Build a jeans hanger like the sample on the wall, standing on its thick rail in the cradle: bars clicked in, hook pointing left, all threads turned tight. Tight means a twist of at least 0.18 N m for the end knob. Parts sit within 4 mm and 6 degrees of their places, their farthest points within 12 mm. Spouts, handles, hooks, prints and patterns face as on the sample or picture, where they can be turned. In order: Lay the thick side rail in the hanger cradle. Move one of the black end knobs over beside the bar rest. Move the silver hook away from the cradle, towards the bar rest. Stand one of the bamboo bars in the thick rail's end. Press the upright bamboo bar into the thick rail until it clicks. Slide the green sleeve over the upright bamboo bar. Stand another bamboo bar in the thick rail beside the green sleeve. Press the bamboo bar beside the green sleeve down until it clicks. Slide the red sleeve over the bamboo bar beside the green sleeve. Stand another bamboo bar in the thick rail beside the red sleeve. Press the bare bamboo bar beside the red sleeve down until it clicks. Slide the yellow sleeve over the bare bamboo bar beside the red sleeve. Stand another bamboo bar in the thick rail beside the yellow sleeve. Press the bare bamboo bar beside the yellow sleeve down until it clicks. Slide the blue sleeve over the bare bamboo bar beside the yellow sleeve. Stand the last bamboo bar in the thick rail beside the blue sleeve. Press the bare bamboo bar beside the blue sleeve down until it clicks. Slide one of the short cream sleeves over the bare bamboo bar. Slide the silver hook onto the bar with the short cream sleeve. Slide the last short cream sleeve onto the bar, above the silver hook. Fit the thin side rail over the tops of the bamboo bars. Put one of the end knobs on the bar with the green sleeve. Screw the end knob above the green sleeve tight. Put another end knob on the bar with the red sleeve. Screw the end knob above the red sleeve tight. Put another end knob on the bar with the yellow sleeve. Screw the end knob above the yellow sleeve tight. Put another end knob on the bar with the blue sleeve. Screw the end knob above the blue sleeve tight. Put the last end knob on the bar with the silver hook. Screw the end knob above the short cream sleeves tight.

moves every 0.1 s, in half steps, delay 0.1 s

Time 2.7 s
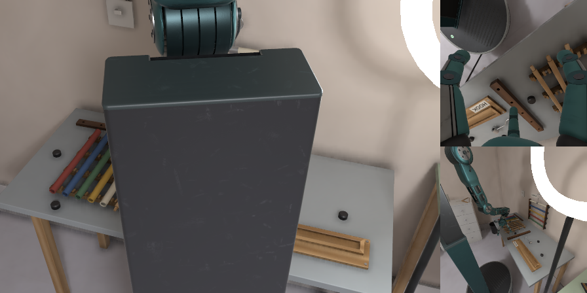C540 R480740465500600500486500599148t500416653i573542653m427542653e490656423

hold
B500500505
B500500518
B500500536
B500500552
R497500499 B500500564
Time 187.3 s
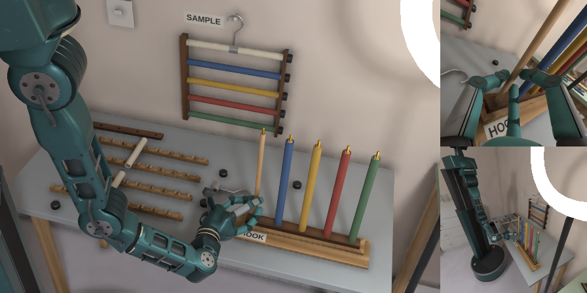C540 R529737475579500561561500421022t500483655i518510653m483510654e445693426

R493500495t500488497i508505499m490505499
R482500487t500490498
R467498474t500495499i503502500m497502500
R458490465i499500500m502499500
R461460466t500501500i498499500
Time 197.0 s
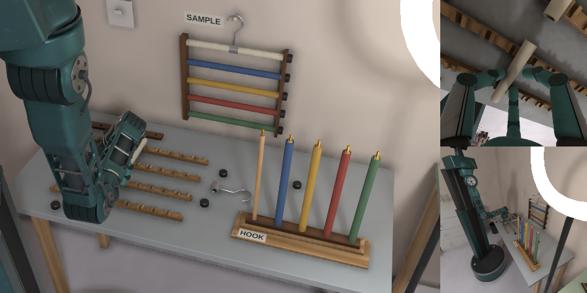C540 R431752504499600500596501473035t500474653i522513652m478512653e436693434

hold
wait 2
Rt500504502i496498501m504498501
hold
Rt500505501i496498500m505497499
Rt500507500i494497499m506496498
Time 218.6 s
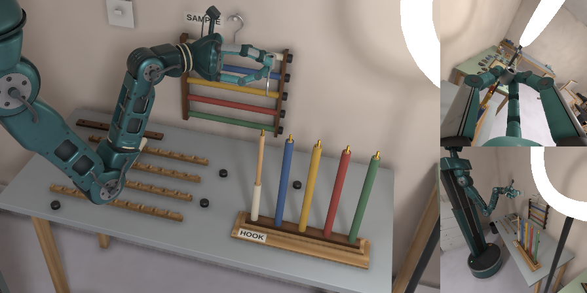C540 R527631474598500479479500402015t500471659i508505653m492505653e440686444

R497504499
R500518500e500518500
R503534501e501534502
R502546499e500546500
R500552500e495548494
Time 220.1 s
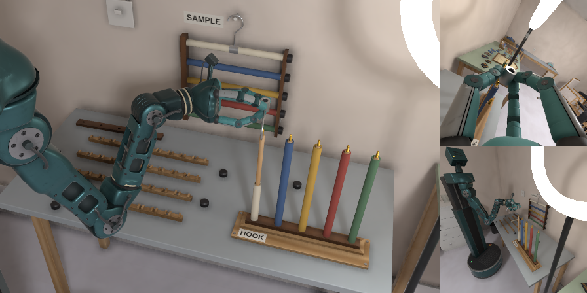C540 R527660474598500479479500402015t500471659i508505653m492505653e439713443

R500524500e509532509
hold
hold
hold
hold
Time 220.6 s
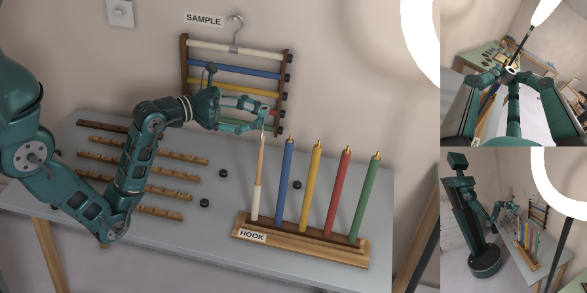C540 R527664474598500479479500402015t500471659i508505653m492505653e440719444

hold
R498506496
R496514496
R497526495
R499532498
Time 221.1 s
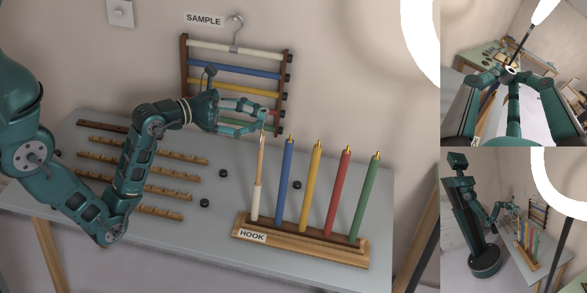C540 R526667474598500479479500402015t500471659i508505653m492505653e438720442

R503530501
R504520504
R504510503
hold
hold
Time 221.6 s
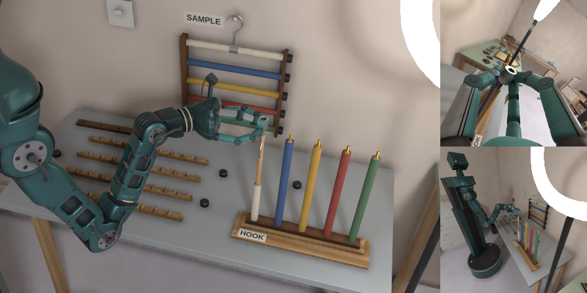C540 R527671474598500479479500402015t500471659i508505653m492505653e436721440

R500500500
hold
R500502500
R501502502499500503500
R501504502
R501504502499500503500
R500512500
R500518500
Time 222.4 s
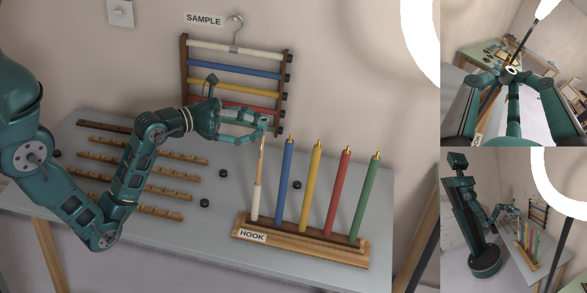C540 R527672474598502479479499402015t500471659i508505653m492505653e436722440

R500524500
R500528500
R500528500
R500522500
R500512500
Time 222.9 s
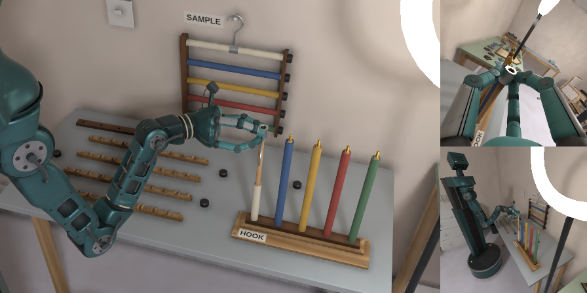C540 R527678474598502479479499402015t500471659i508505653m492505653e432723437

hold
hold
R500508500
R500516500
R499522498
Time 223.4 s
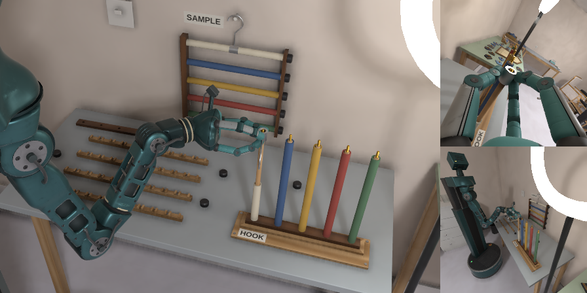C540 R527681475598502479479499402015t500471659i508505653m492505653e431723436

R499524498
R500532500
R500540500
R500552500
R500562500
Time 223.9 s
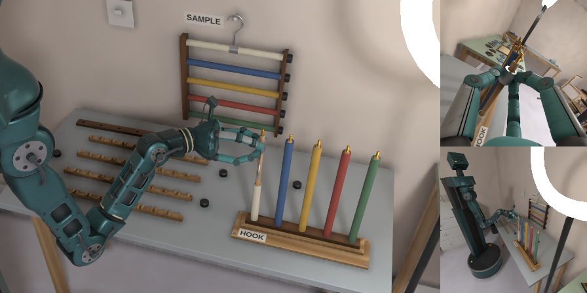C540 R527690474598502479479499402015t500471659i508505653m492505653e426725431

R500568500
R500568500
R500568500
R500566500
R500560500
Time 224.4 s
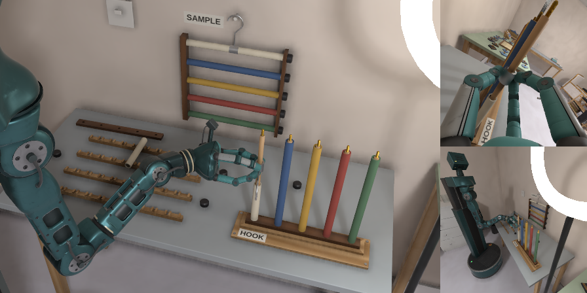C540 R527706474598502479479499402015t500471659i508505653m492505653e422726427

R500552500
R500538500
R500526500
R500514500
hold
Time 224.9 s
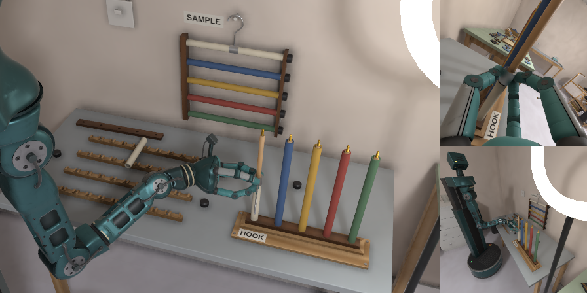C540 R527717474598502479479499402015t500471659i508505653m492505653e419726425

hold
Rt500493499i504503500m496503500
Rt500495498
Rt500495498i504503500
Rt500493499i505503500m495503500
Rt500493498
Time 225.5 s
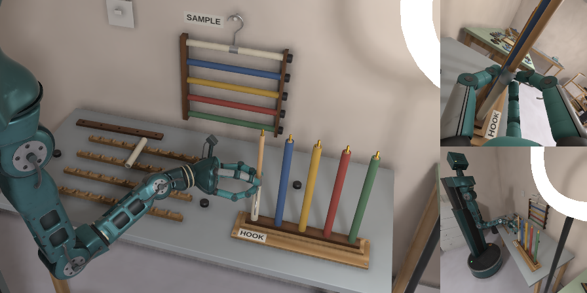C540 R527717474598502479479499402024t500466657i512507652m489507653e419726425

Rt500495498
Rt500499497
Rt500502498
hold
Rt500502499
hold
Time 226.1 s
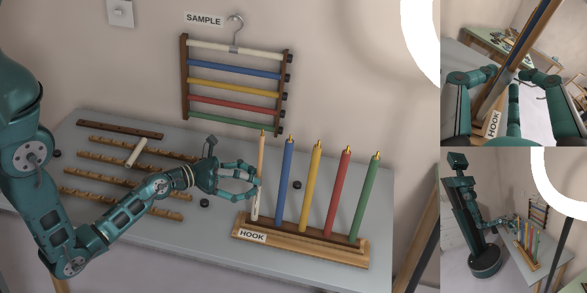C540 R527717474598502479479499402032t500462653i516509652m485509653e419726425

hold
R492500502
R481498503
R465498506
R455500509
R460500509
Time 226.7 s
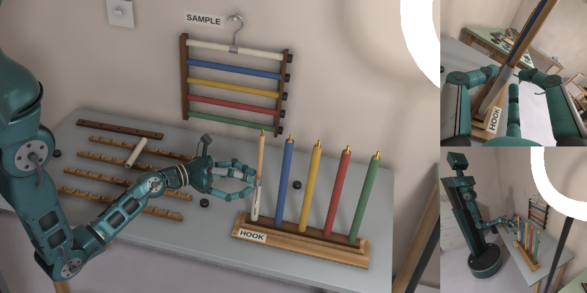C540 R521717476598502480480499402032t500463653i516509652m485509653e417726422

R474500506
R488498504
hold
hold
R490500503t500503500i507504500m493504500
R477500507499498503500t500509500
